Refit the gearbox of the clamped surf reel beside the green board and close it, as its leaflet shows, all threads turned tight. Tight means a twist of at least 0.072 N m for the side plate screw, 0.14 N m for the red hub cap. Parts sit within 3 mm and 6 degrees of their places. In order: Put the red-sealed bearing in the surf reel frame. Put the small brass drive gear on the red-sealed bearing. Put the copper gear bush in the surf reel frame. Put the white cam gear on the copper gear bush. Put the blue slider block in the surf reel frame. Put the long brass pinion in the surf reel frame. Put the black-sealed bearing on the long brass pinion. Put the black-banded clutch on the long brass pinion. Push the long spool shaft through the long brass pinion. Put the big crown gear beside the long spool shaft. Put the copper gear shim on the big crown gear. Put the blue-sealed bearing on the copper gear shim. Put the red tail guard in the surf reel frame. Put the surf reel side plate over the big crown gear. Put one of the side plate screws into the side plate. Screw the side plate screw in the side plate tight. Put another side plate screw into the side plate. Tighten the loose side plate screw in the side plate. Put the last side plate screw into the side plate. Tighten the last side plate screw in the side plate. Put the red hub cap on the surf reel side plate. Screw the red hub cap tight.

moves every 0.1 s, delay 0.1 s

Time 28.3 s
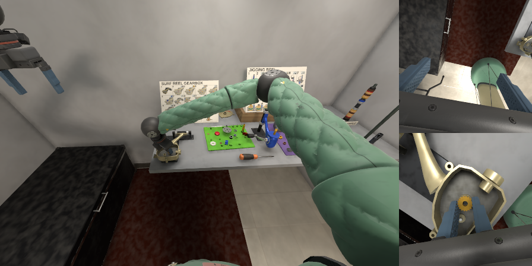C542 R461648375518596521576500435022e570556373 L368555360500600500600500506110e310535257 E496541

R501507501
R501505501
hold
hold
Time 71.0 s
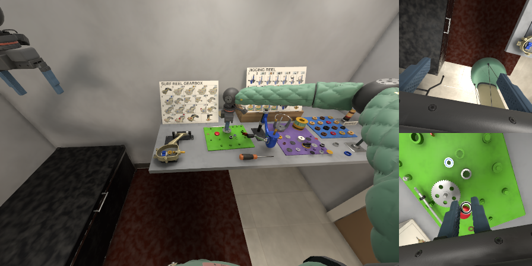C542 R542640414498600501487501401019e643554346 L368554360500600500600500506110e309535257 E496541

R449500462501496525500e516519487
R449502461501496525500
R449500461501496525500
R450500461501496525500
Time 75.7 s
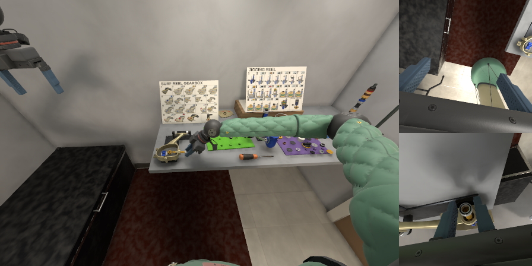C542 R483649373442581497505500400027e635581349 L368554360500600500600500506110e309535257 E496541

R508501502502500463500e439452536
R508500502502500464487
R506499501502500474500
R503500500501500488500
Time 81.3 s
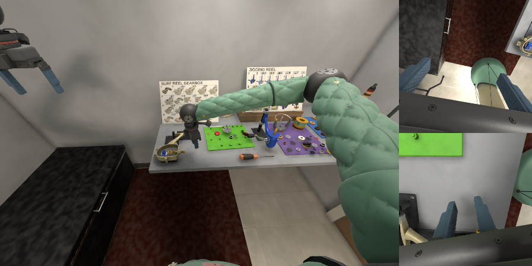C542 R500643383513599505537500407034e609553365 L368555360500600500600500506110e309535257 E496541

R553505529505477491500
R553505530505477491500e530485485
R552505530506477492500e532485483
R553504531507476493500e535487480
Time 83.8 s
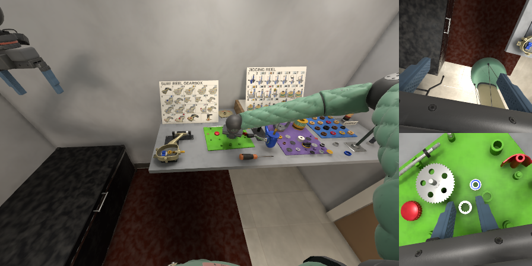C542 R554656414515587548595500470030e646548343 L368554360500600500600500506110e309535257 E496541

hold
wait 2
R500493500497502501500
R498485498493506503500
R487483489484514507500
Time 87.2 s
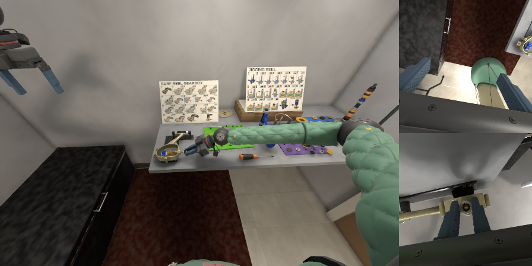C542 R482648374414550496505500400020e645587341 L368554360500600500600500506110e309535257 E496541

R489502500e489493510
R487501500e488492511
R490501501e491494508
R495502501e494496505
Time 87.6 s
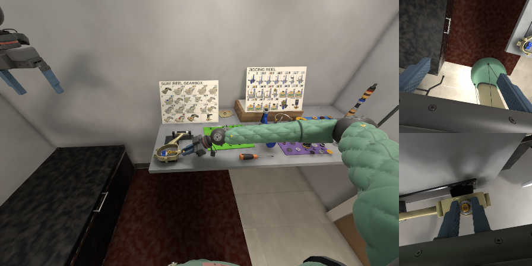C542 R478648373414550496505500400020e642585344 L368554360500600500600500506110e309535257 E496541

Re498498502
R498502501500500501500
hold
hold
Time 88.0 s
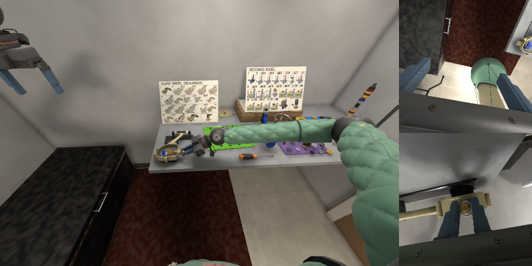C542 R478648374413550496505500400020e641585344 L368554360500600500600500506110e309535257 E496541

R499502501
R500502501500500501510
R500502501500500500507
hold
hold
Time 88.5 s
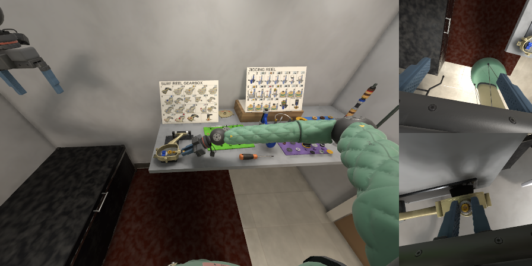C542 R478648373413550496505500400023e641585344 L368554360500600500600500506110e309535257 E496541

R502502501500500499500
R502503501500500492500e491473512
R503504501500500483500e485459519
R503503501501500478500e478460521
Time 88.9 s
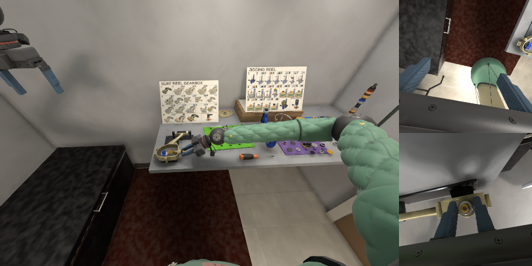C542 R478648373416554496505500400027e640582346 L368554360500600500600500506110e309535257 E496541

R505504501502500472500e471459523
R506503502502500467500e458451528
R507502503502500464500e447444530 Le499501497
R508502502502500463500e439443529
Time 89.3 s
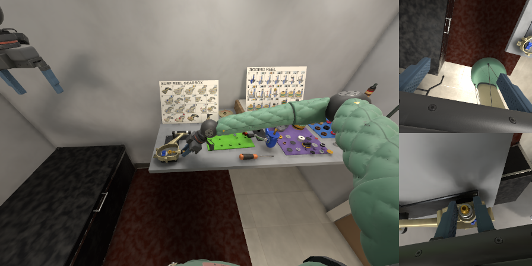C542 R479649373441581497505500400027e628564356 L368554360500600500600500506110e309535257 E496541

R508501501502500462500
R508500501502500463488
R506499501501500474500
R504500500500500488500
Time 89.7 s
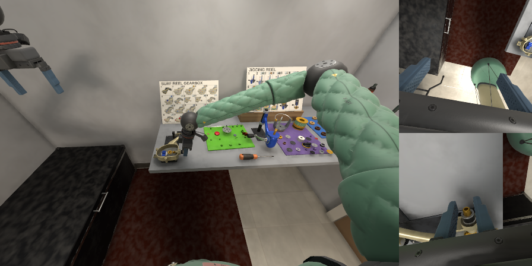C542 R482649374490599500504501400027e602544367 L368555360500600500600500506110e309535257 E496541

hold
hold
R496502501
R491502500
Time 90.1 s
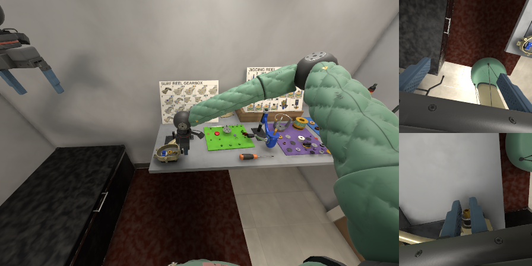C542 R483649374500600500504500400015e597541368 L368554360500600500600500506110e309535257 E496541

R489502500
R487502499
R487502499
hold
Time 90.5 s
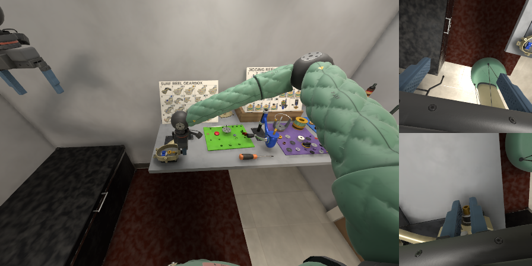C542 R481649374502600500504500400015e593541369 L368554360500600500600500506110e309535257 E496541

R489503500
hold
hold
R493503500
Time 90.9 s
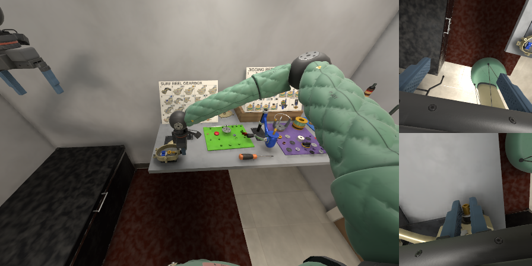C542 R480649374503600500504500400015e592541369 L368554360500600500600500506110e308535257 E496541

R497503500e504500499
R499503500e507497498
R500503500
R500503500
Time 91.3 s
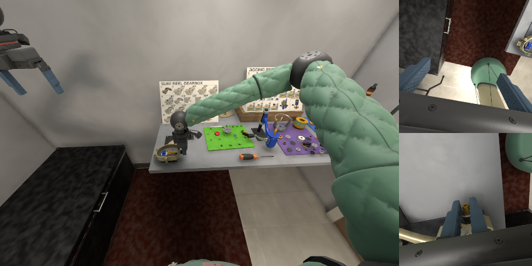C542 R481648374502600500504500400015e593540369 L368554360500600500600500506110e309535257 E496541

R500502500
R501495500
R501487501
R506485506
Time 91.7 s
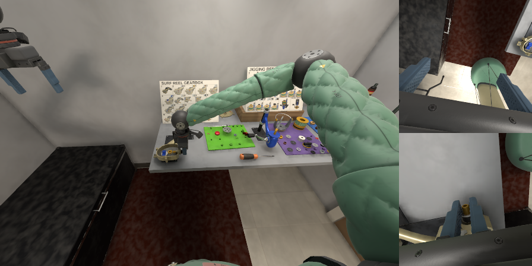C542 R482647373501600500504500400015e595539368 L368554360500600500600500506110e309535257 E496541

R513490512500499501500
R525496524
R536499534499499500505
R542502539e533497489
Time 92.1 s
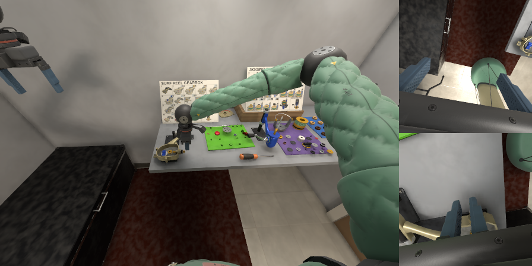C542 R487642378500600501505501400015e601537366 L368554360500600500600500506110e309535257 E496541

R544503541500499500500
R544503541
R544503541
R543503540500499500500
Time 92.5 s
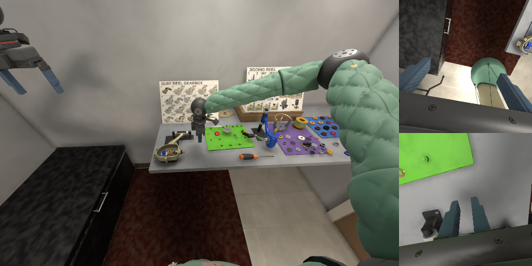C542 R505643394500600500506500400020e614539361 L368554360500600500600500506110e309535257 E496541

R544503541e523500489
R545503542
R543502541500499500500
R543504540
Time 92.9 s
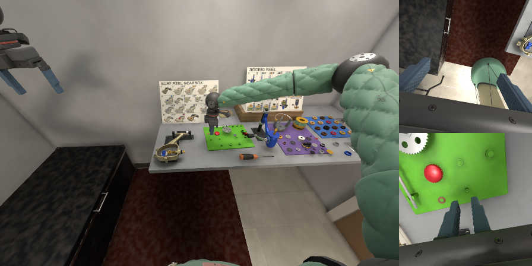C542 R522643411500600500507500400020e624540357 L368554360500600500600500506110e309535257 E496541

R544503541
R544503541501499500500e513503493
R544503541e509501495
R539505537
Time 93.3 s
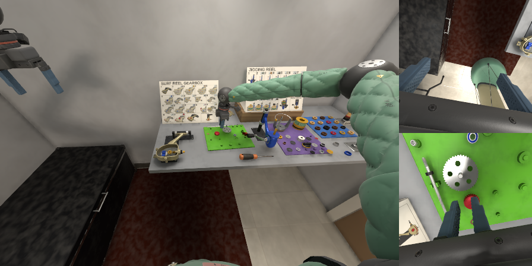C542 R540644427500600500509500400020e630544354 L368554360500600500600500506110e309535257 E496541

R531508530500499500500
R520512519
R510515509
R503512503
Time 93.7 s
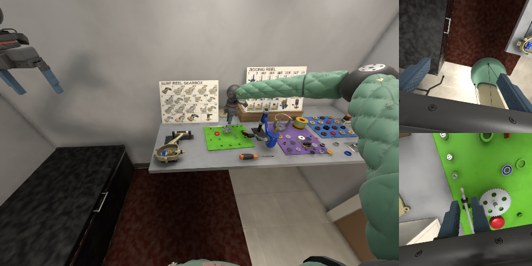C542 R553646439499600500510500400020e631547353 L368554360500600500600500506110e309535257 E496541

hold
hold
hold
R500509501
R500515501
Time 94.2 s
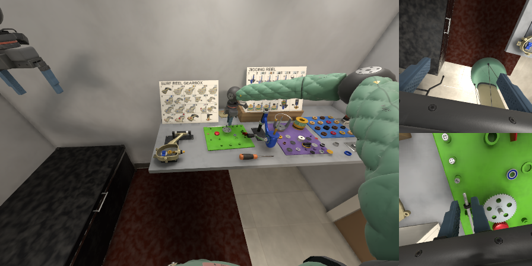C542 R554649440500600500510500400020e631548353 L368554360500600500600500506110e309535257 E496541

R500518500
R500515501
R500510501
hold
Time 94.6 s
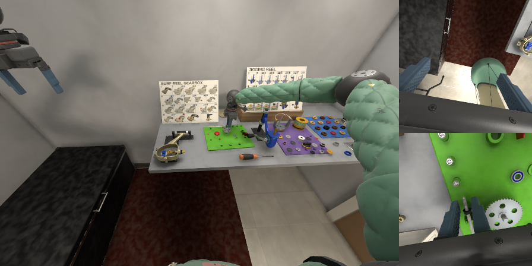C542 R554654439500600500510500400020e630551354 L368554360500600500600500506110e309535257 E496541

R501502500
R501502500500500500480
hold
hold
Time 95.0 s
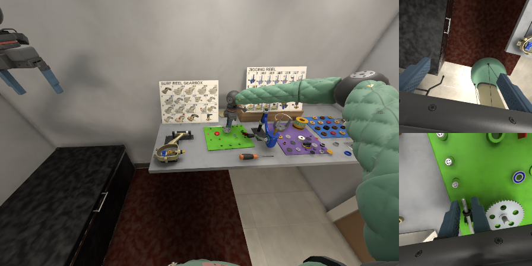C542 R554655439500600500510500400020e630551354 L368554360500600500600500506110e309535257 E496541

hold
hold
hold
R501491500
R499480498
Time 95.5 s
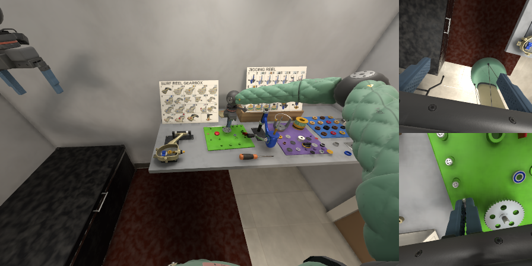C542 R554654439500600500510500400005e630551354 L368554360500600500600500506110e309535257 E496541

R494474487e509480493
R489477473500501500500e511477491
R483485459
R479495451499501500500
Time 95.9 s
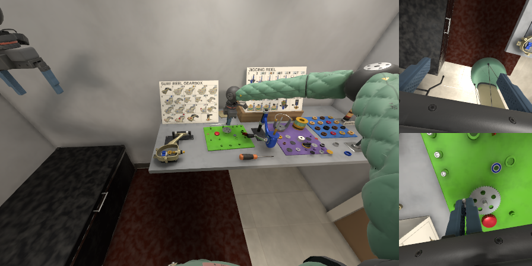C542 R550644432500600501509501400005e633545352 L368555360500600500600500506110e309535257 E496541

R477501446499501500500
R477502446
R477502447499501501500e505491495
R476502447
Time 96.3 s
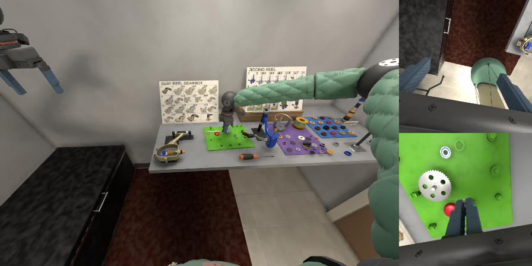C542 R540643410500600501508501400005e638541349 L368554360500600500600500506110e309535257 E496541

R476502447499501500500
R477503446499501500500
R478503449e497494501
R481505456e494495503
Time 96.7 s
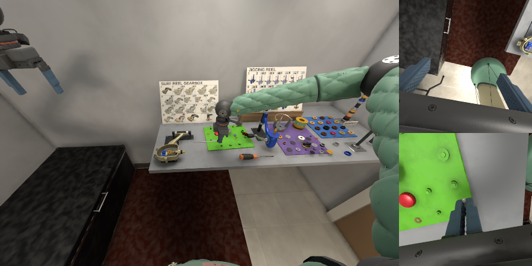C542 R530643387500600500507500400005e638539348 L368555360500600500600500506110e309535257 E496541

R486509469499501500500
R490512484
R488512493
R486509498500500501500
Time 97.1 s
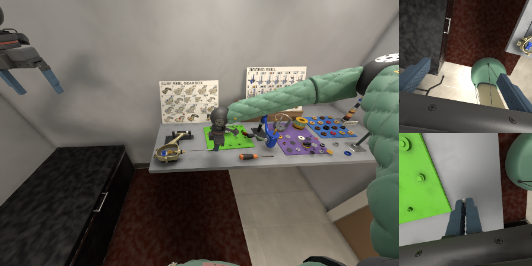C542 R524646376500600500505500400005e635539350 L368554360500600500600500506110e309535257 E496541

R489504501
R496502501
hold
hold
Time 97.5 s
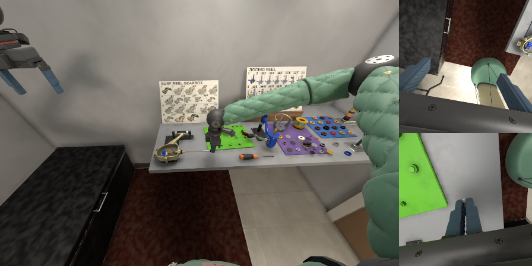C542 R520648375500600500505500400005e632540353 L368554360500600500600500506110e309535257 E496541

R499502501
R497502502
R495501501
R495501501
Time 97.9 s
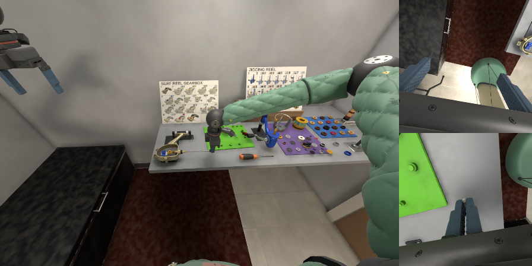C542 R520648376500600500505500400005e631540353 L368554360500600500600500506110e309535257 E496541

hold
hold
hold
R491502500
R481502500e480496510
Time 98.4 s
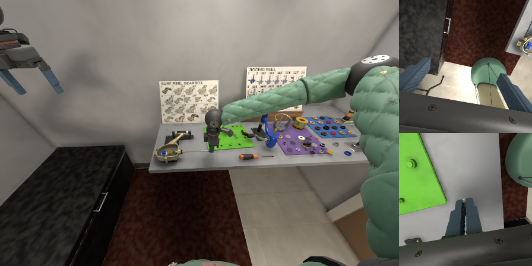C542 R518648375500600500506500400005e630540354 L368554360500600500600500506110e309535257 E496541

R473502499
R469501499500500500500
R469501499
R468501499
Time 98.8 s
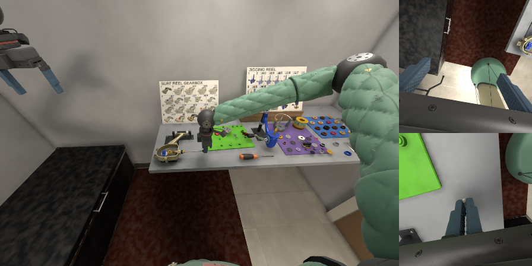C542 R508648375500600500505500400005e621540359 L368554360500600500600500506110e309535257 E496541

R470502499
R473502499
R480501500e480496507
R486501500
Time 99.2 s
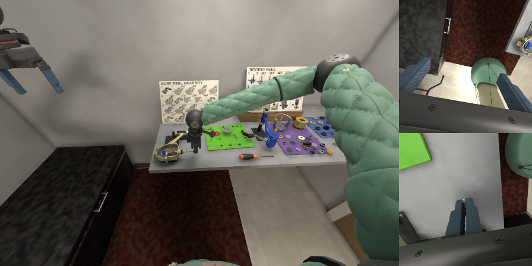C542 R496648374500600500505500400005e610542364 L368554360500600500600500506110e309535257 E496541

R489501500
R490502500
R494502501
hold
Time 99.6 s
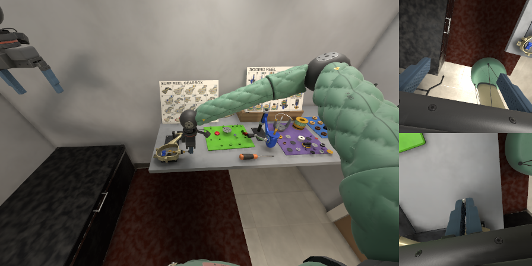C542 R490647374500600500505500400005e604541366 L368554360500600500600500506110e309535257 E496541

hold
hold
R501501501500500500514
hold
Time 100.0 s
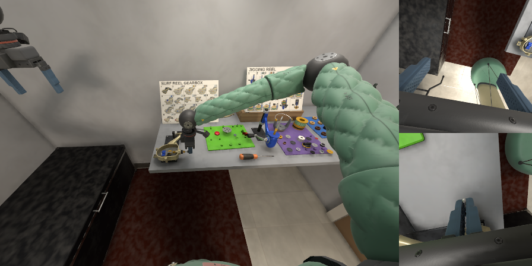C542 R489647374500600500505500400005e604541366 L368554360500600500600500506110e309535257 E496541

hold
hold
R497503500
R490504500
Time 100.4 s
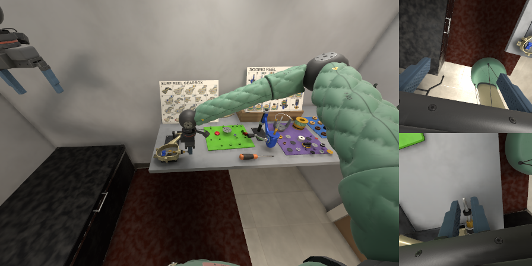C542 R489647374500600500505500400019e604541366 L368554360500600500600500506110e309535257 E496541

R485505500
R484505501
R488504501
hold
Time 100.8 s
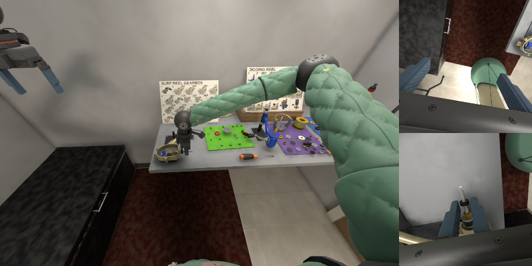C542 R484649374500600500505500400019e599542368 L368554360500600500600500506110e309535257 E496541

hold
R501501501500500500496
R501502501
hold
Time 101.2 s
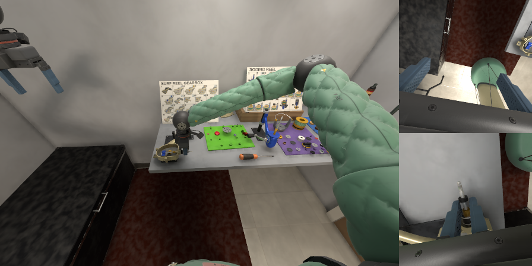C542 R483649374500600500505500400015e597543368 L368554360500600500600500506110e309535257 E496541

hold
hold
R499501501
R497501500
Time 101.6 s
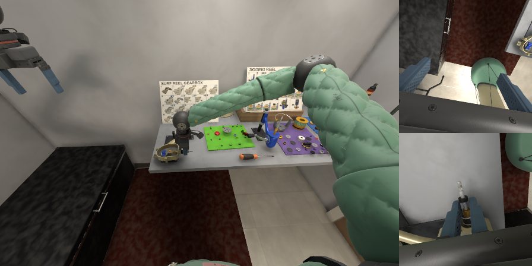C542 R483649374500600500505500400015e597543368 L368554360500600500600500506110e309535257 E496541

R496501500
R497501501
R497501501
R497501501
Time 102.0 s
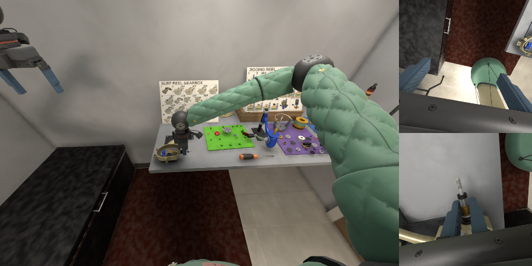C542 R481649373501600500505500400015e596543368 L368554360500600500600500506110e309535257 E496541

hold
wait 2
R499502501
R500502501
R501502501
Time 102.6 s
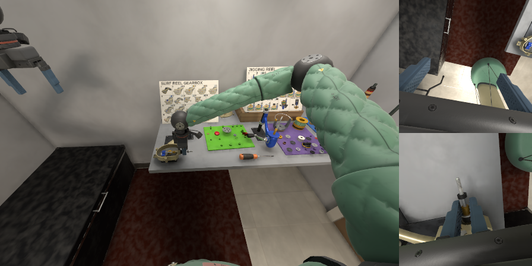C542 R481648373501600500505500400015e595543369 L368554360500600500600500506110e309535257 E496541

R501502501
R502500501
R502492501
R503483503e505485497
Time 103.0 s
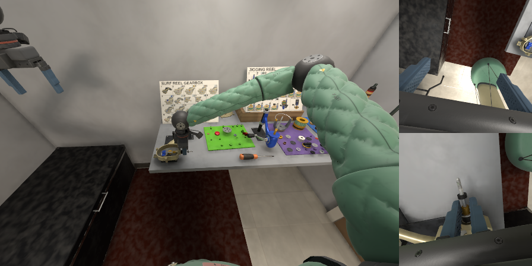C542 R482648373500600500505500400015e596543368 L368554360500600500600500506110e309535257 E496541

R510479508e511483495
R520483515500501500500e521485492
R532490525e528492490
R540496532499501500506e534497488
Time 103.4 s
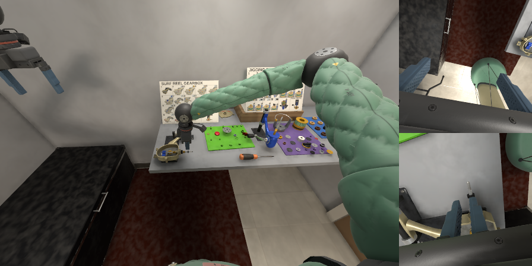C542 R487640378500600501505501400015e601538366 L368554360500600500600500506110e309535257 E496541

R545499536e535499487
R545502536500501500500e535500486
R544502536e532499486
R545502536
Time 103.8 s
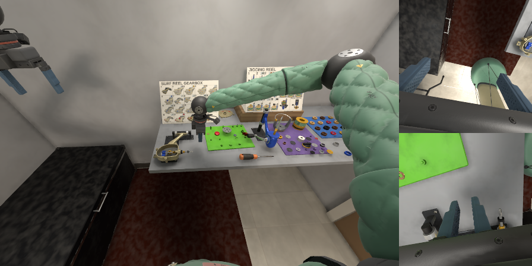C542 R505639391500600500503500400021e615538361 L368554360500600500600500506110e309535257 E496541

R545501537500501500500
R546502537
R545502536e524502487
R546502537e521501488
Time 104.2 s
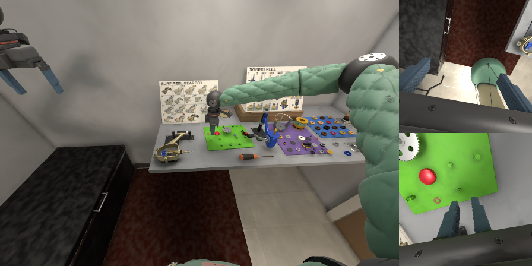C542 R524639406500600500502500400021e627540355 L368554360500600500600500506110e309535257 E496541

R545502536500501500500e518499489
R545503536e518502489
R540506532
R532509526
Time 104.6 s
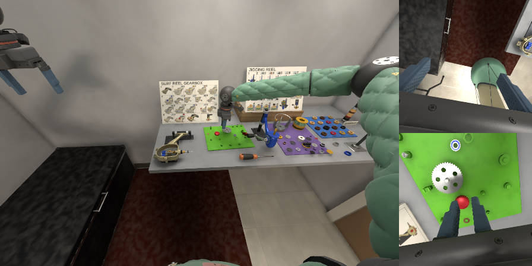C542 R542639420500600500501500400021e635541351 L368554360500600500600500506110e309535257 E496541

R519514516500501499500
R507516507
R501512502
hold
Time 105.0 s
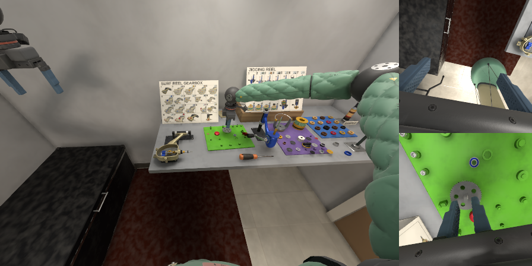C542 R548644425500600499501499400021e636544350 L368554360500600500600500506110e309535257 E496541

hold
R501508500
R501514500
R501517500
